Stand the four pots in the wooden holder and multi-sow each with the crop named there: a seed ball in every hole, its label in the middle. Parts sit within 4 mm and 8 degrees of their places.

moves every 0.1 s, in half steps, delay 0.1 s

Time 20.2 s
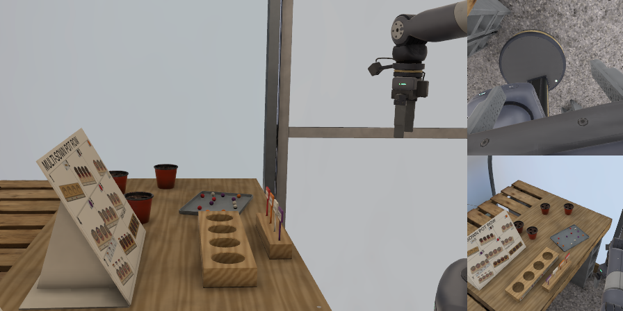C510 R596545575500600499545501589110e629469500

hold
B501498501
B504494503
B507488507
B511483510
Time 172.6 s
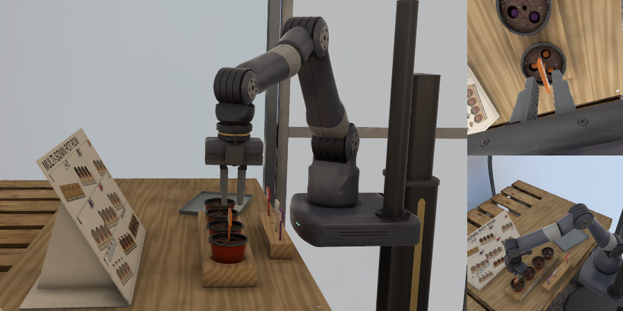C510 R501572528499600503600501507020e542488597

R561472570497500500500
R567488575497500500500
R567504575
R566518574498500499500
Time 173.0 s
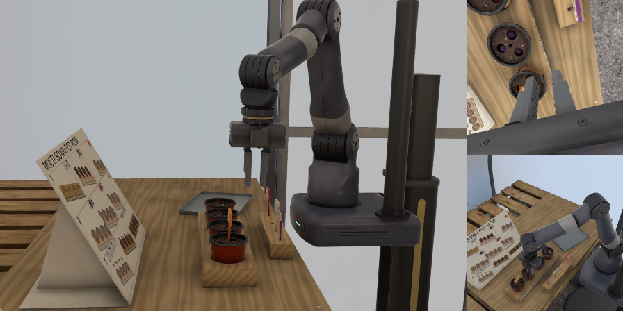C510 R515569544499600501600501507020e552477612

R558532567498498499500
R552544559
R535548542498500499500
R521544524
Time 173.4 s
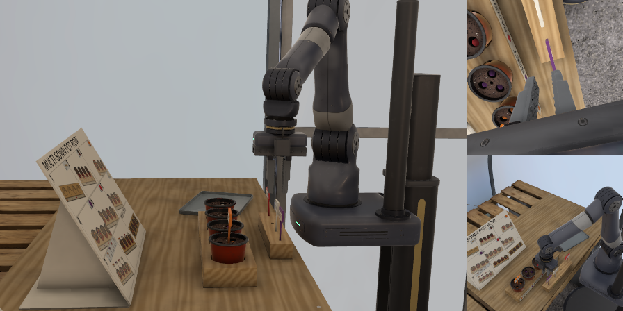C510 R525577556500600500600500508020e557474619

R508528509
R502512504
hold
hold
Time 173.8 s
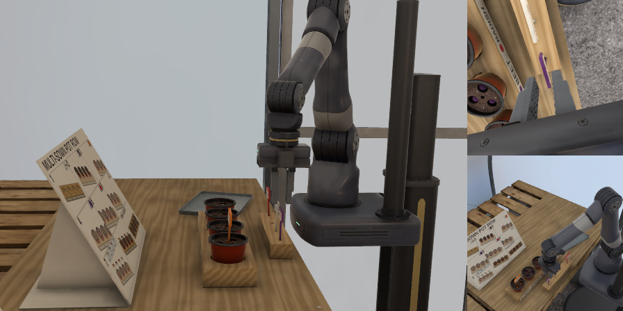C510 R527583558500600500600500508020e557474619

hold
R502520504501504496500
R503540505501506493500
R502544504500504494500
R502538504
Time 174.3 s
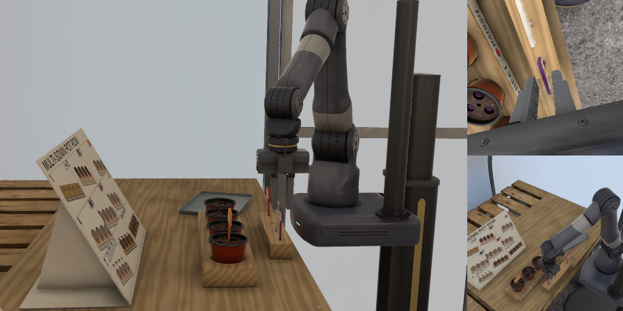C510 R527588558503600501600497505020e554476615

R502522501
hold
R500498503
hold
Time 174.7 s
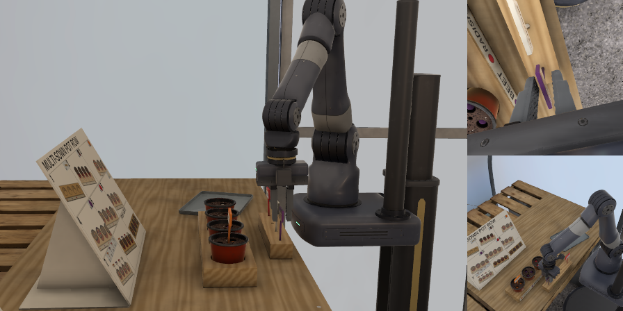C510 R527592558504600500600496505020e553476614

hold
hold
R500500503500500500480
hold
hold
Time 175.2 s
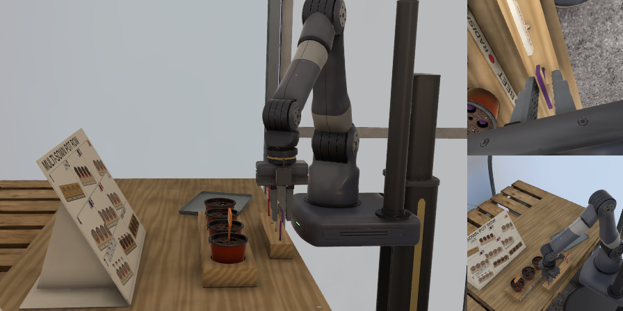C510 R527592558504600500600496505011e553476613

hold
hold
hold
R502494501
R502484501
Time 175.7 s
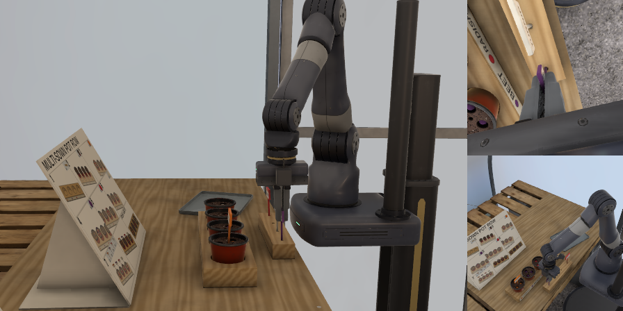C510 R527592558504600500600496505004e553476613

R500470503
R499454502
R490438499
R476422494503498500500
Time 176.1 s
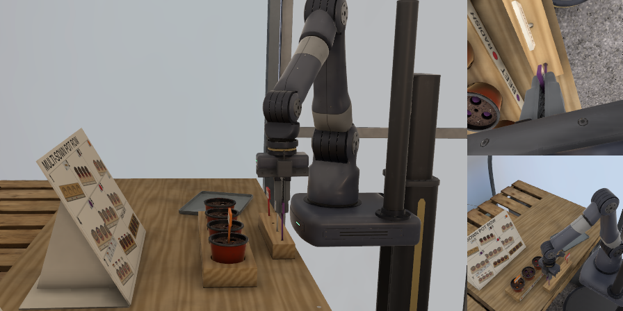C510 R527585558504600500600496505004e556474619

R454418489504498501500
R432430483503498503500
R417452480505498504500
R409472476505498504500
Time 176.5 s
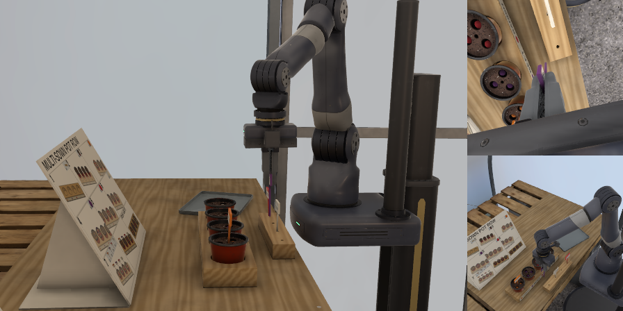C510 R515569555503600502600497506004e552475618

R412494476505498504500
R424518481
R447532488502498504500
R477532496
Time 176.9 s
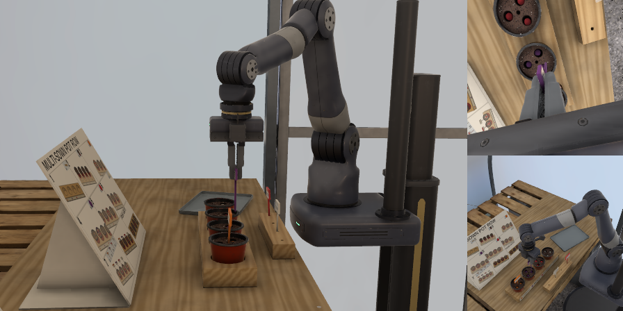C510 R498569549501600506600499507004e543481609

R496522499
hold
hold
hold
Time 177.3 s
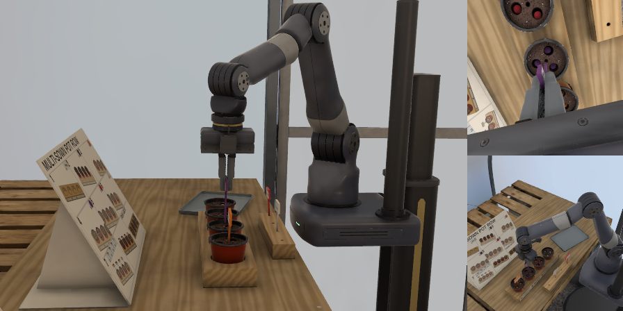C510 R496573548499600506600500508004e542482608

R500516503501500498500
R500532503504500498500
R502540501
R502538501
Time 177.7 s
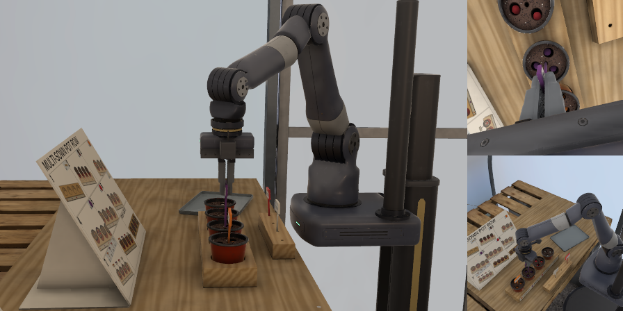C510 R496577549500600507600499508004e541483607

R500532503
R502526504
R502514504
hold
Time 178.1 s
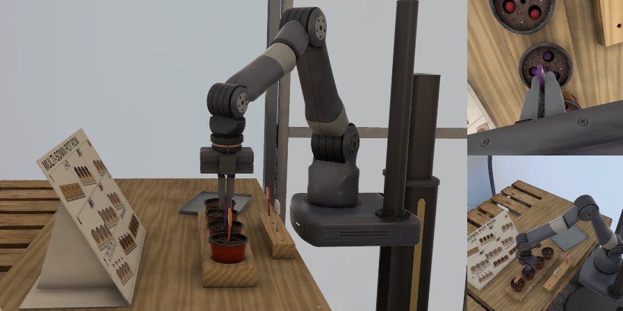C510 R496585549500600507600499508004e539485604

hold
R502498501500500500516
hold
hold
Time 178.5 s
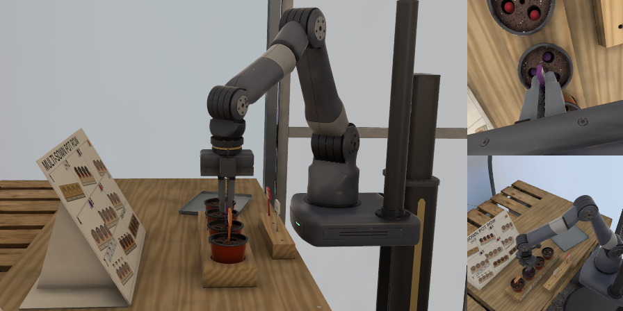C510 R496585548500600508600499508013e539485604

hold
R500494503
R500474503
R502450504
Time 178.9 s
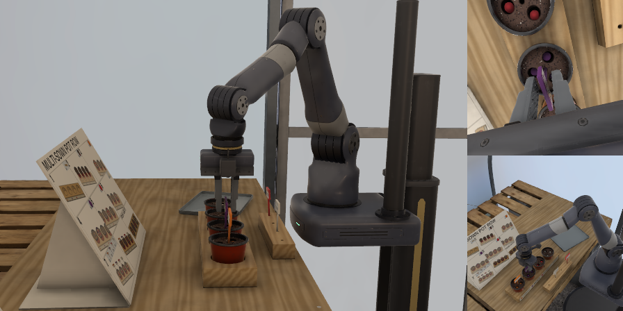C510 R496584549500600508600499508020e540484605

R510434522
R520430544
R533444569497500500500
R542462588
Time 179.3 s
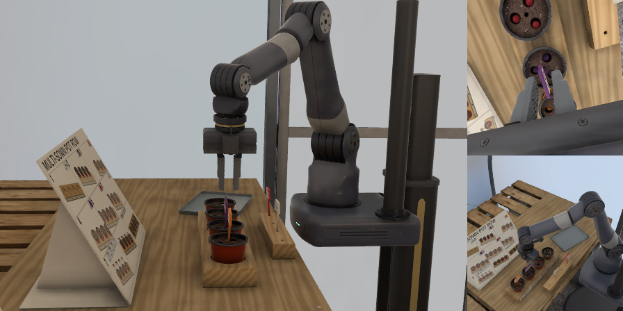C510 R499570555500600507600499508020e547477615

R549478599497500500500
R549490602496500499500
R547500600496500499500
R547508600497500500500
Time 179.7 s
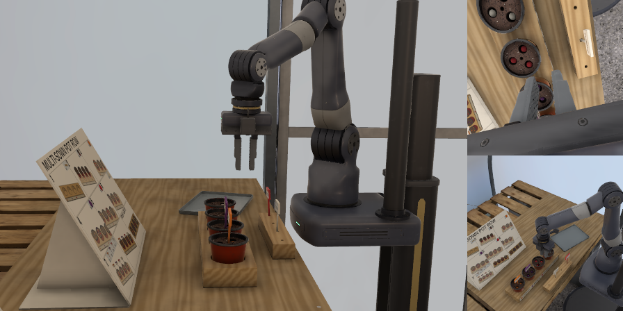C510 R509567576500600503600500508020e560470634

R547518598497500500500
R544528595
R539542585498500499500
R533552574497500500500
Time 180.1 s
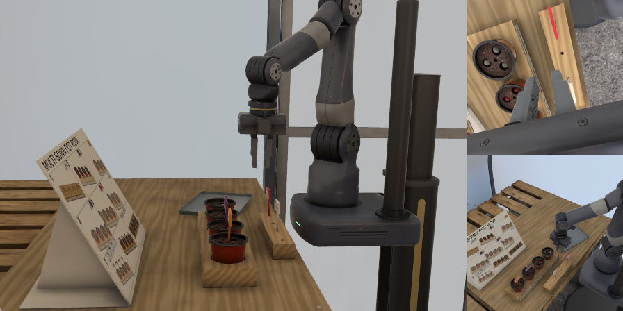C510 R519572598500600501600500508020e572469647

R521550548
R511542523
R503524508
hold
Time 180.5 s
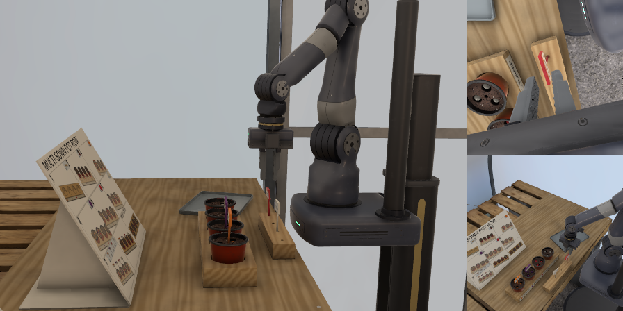C510 R523581606500600500600500508020e573469648

hold
R500500500
R500504500
R502522501501500493500
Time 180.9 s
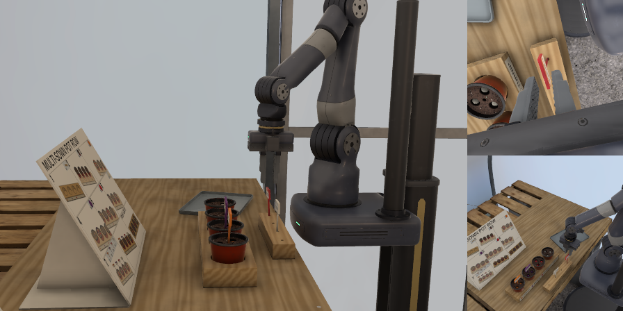C510 R523583607500600500600500508020e572469647

R502540501501500490500
R500544500501500493500
R500538500
R502522501
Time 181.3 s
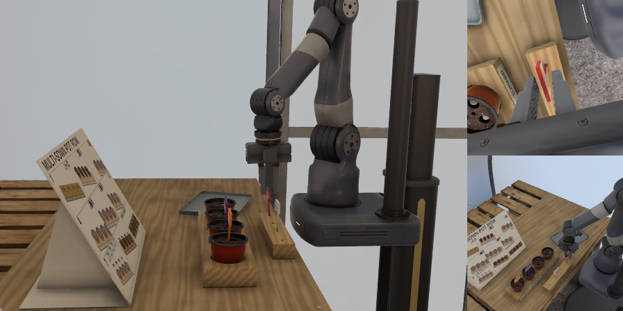C510 R523590606505600501600495508020e565469642

hold
hold
R499500502
R499500502500500500480
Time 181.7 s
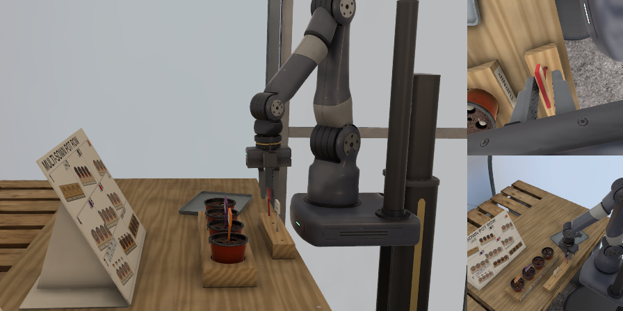C510 R523592607505600501600495508020e563469640

hold
hold
hold
hold
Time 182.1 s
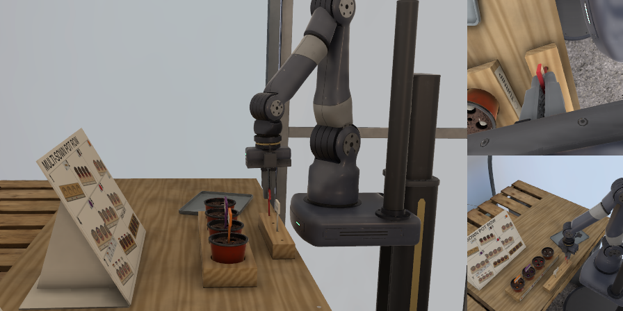C510 R523592607505600501600495508004e563469640

hold
R500498500
R500490500
R502478501
R502460501
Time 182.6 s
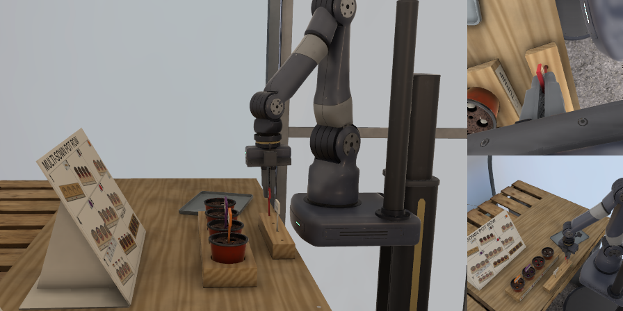C510 R523590606505600501600495508004e565469641

R498444499
R488430487499500502500
R473420471
R457430454499500502500
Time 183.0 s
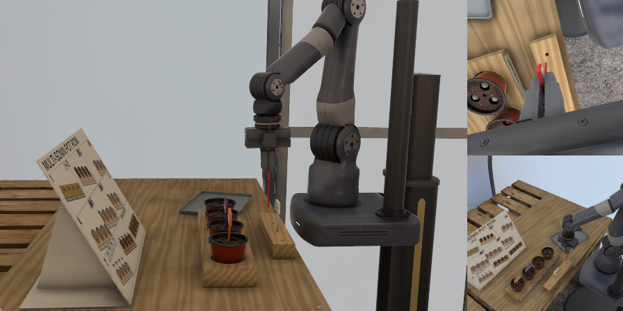C510 R520575603504600500600496508004e572469647

R444444440
R436458430497500503500
R434472426
R434486426497500503500
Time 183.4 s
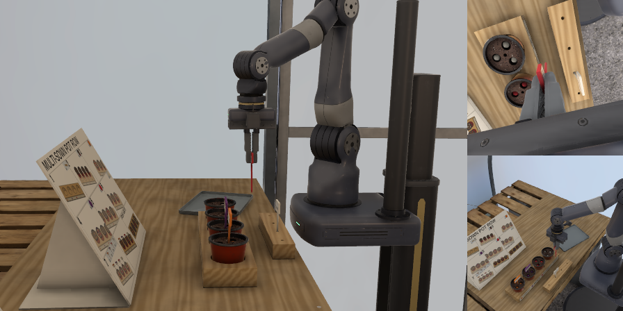C510 R509566590503600499600497508004e566469642

R434500426497500503500
R444520437496500505500
R456536450
R474536472
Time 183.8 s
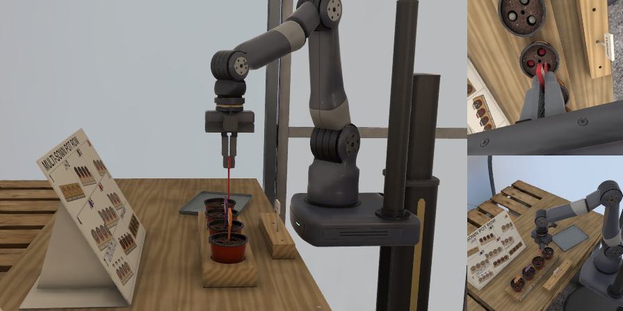C510 R495569573501600498600499508004e550473627

R489530491
R499516502
hold
hold
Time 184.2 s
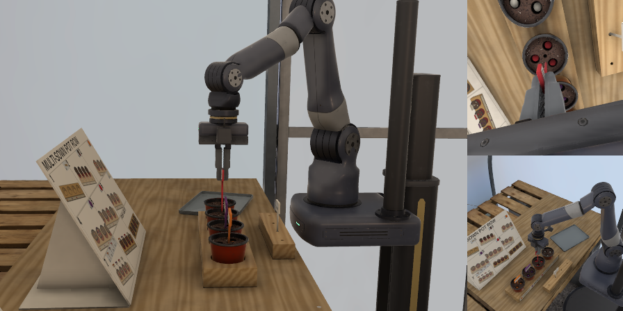C510 R494573572500600497600500508004e547474625

hold
R503514503510500501500
R503532503517500502500
R502540501513500501500
R500538503
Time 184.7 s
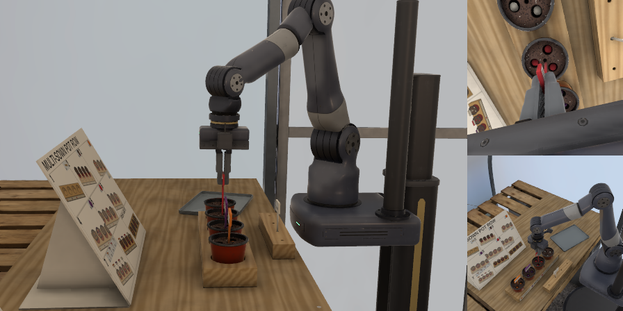C510 R494577572500600504600500508004e546475622

R500532503
R500528503
R502514501
hold
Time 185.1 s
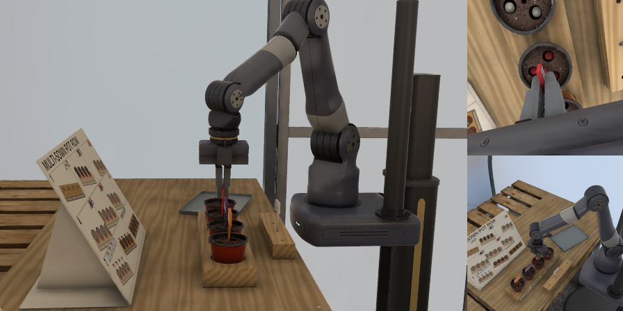C510 R494585572500600506600500508004e542478618

hold
R500500503
R500500503500498500516
hold
hold
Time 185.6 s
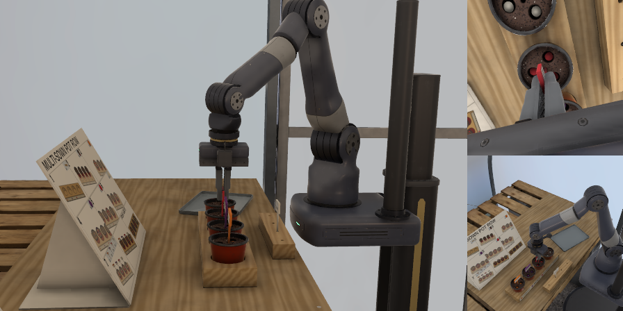C510 R494585572500600506600500509009e542478618

hold
R502494501
R502476501
R502456501
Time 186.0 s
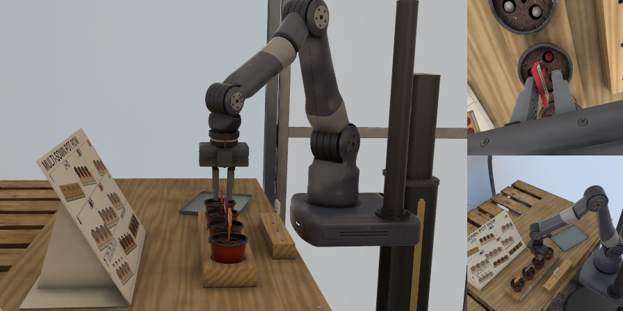C510 R494585572500600506600500509020e543477618

R511442502
R529440504499502502500
R556454506497502500500
R581472508496500499500
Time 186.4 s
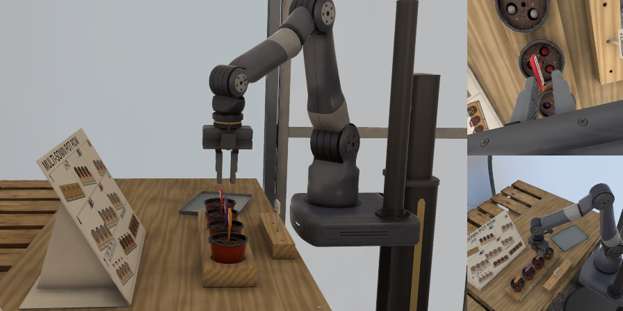C510 R498572572499600505600501508020e551473625

R591496506496500499500
R594516505496500499500
R581536505494500498500
R563548505
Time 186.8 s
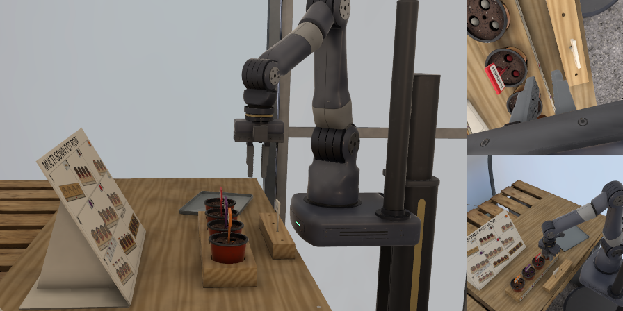C510 R518573574499600502600501508020e561470632

R539548505497500500500
R519538503
R506520502498500499500
hold
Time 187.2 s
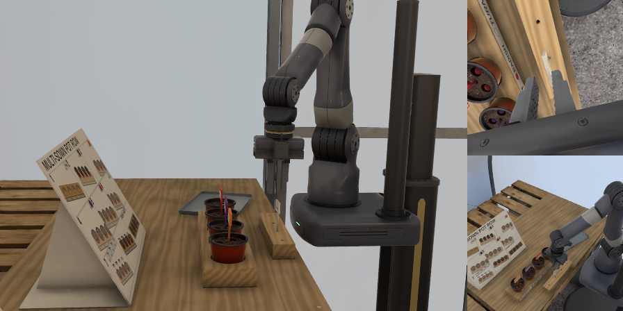C510 R525582574499600500600501508020e561471631

hold
hold
R503520503500502497500
R506542502500504497500
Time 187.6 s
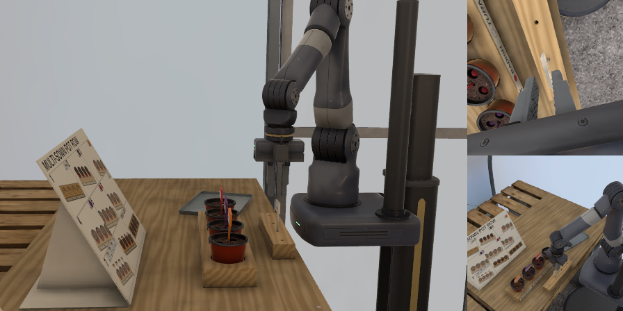C510 R526584574501600500600499507020e560471629

R504546501
R502538501
R502522501
hold
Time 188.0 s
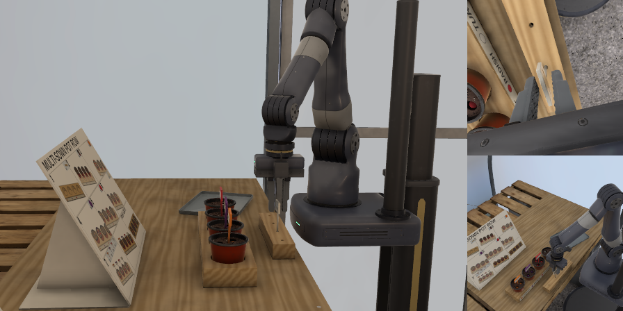C510 R526592574501600500600499506020e556472624

hold
hold
R500498503500500500480
hold
hold
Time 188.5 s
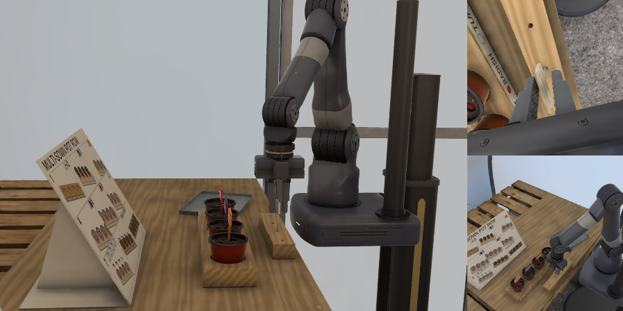C510 R526592574501600500600499506011e557472624

hold
hold
hold
R499494502
R500484503
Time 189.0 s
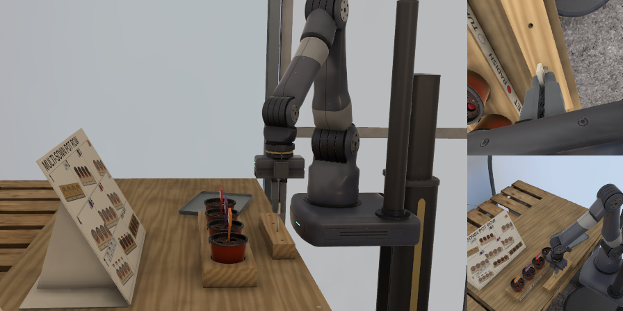C510 R526592574501600500600499506004e557472624

R500466503
R500444503
R486426509
R465416525
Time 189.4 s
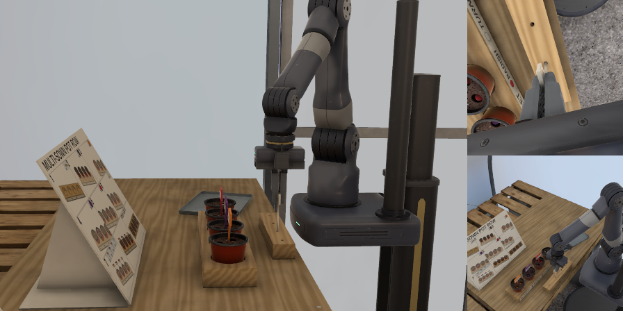C510 R526585574501600500600499506004e560471629

R443424540503498500500
R427440550
R414458555503500503500
R406474561503500503500
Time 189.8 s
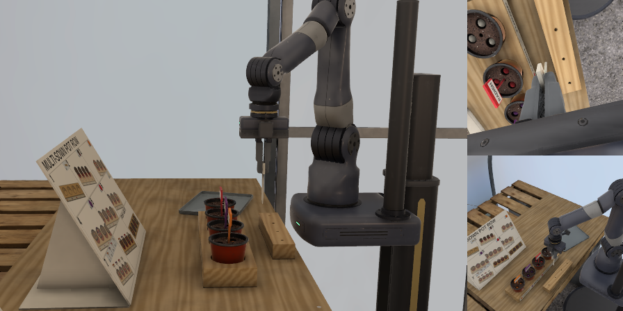C510 R512568583501600500600499507004e562470638

R410498559504498501500
R421524553
R443536538
R470536519
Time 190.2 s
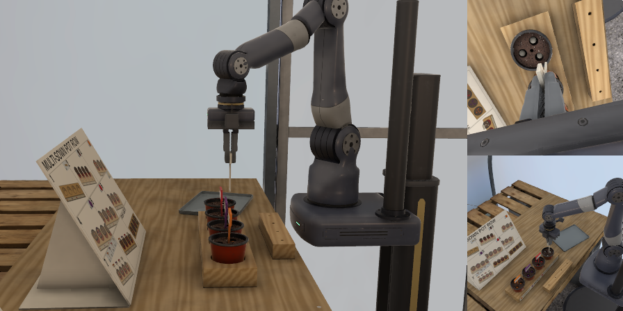C510 R494569594501600502600499507004e554471635

R491528508
hold
R502502501
hold
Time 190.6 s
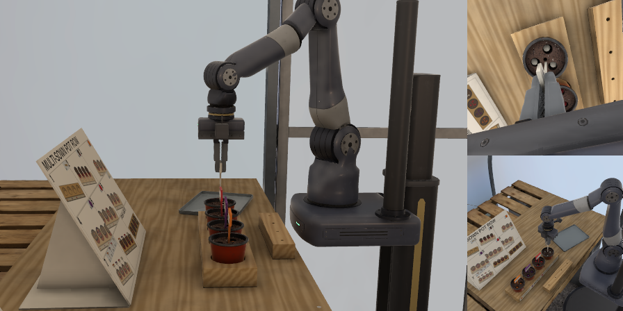C510 R492573595500600502600499508004e552471634

hold
R502516501503500503500
R500532503506500502500
R502540501
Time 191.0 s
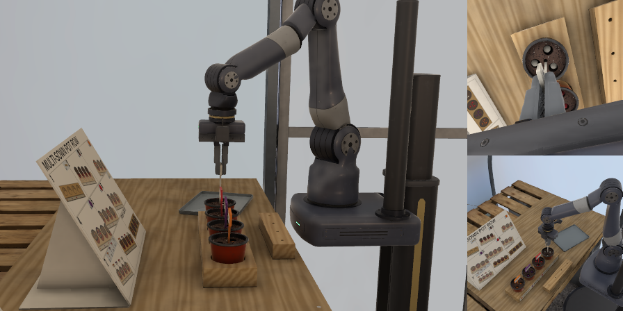C510 R492577596499600505600500508004e551472632

R500540500
R499532502
R500526503
R502514501
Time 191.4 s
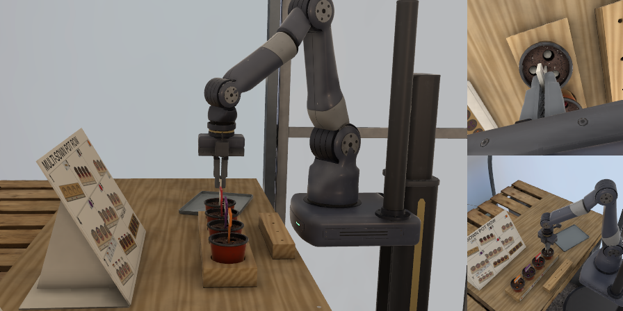C510 R492584595499600505600500508004e547473630

R502504501
hold
hold
R500500500
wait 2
R500500503
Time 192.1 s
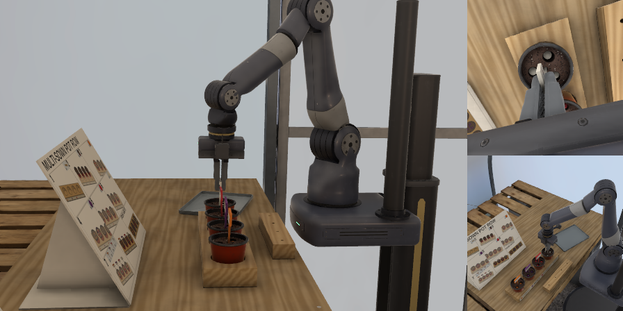C510 R492585595499600505600500508004e547473630

hold
R502500501
hold
hold
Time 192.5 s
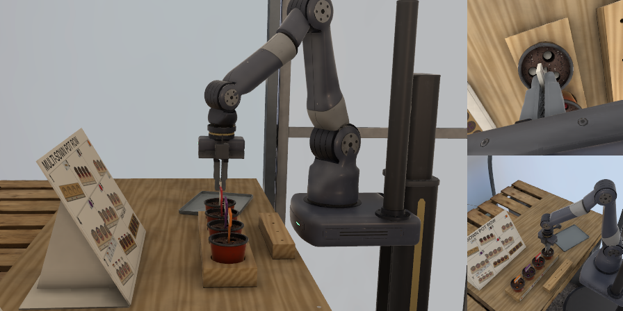C510 R492585595499600505600500508004e547473630

R502500501500500500526
hold
hold
R499498502
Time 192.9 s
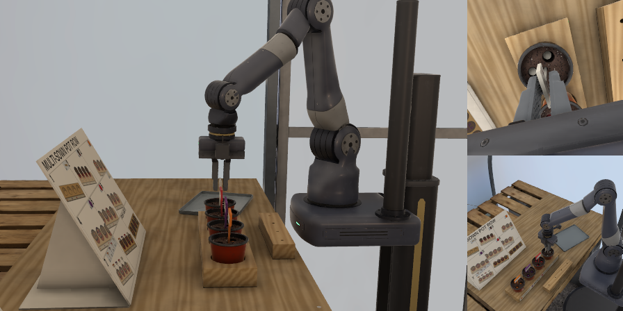C510 R492585595499600505600500508022e547473630

hold
hold
R502494501
R502474501
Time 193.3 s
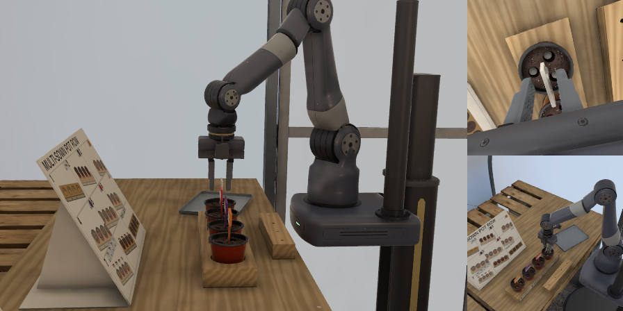C510 R492584595499600505600500508030e547473630

R503450503
R509424508
R516406512
R530404521
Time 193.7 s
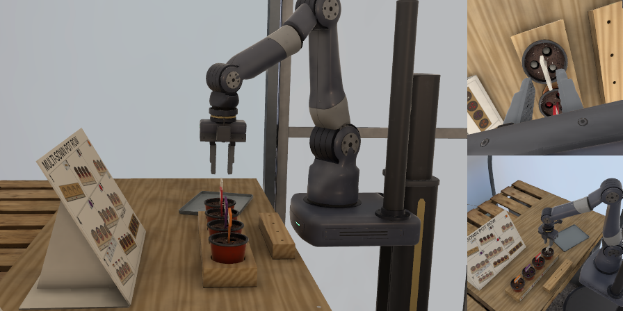C510 R493569596499600505600501508030e556471636

R544408528
R556418536
R558434537
R547456531
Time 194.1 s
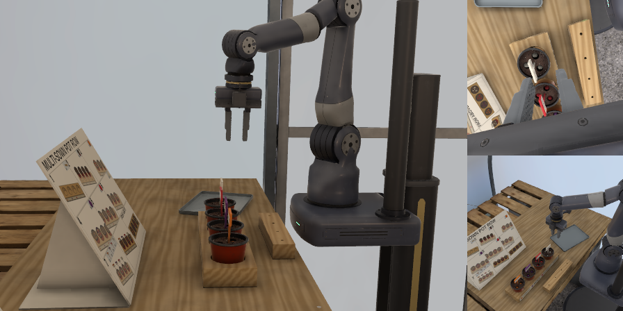C510 R504551604499600505600501508030e572469647

R532474521
R516488512
hold
hold
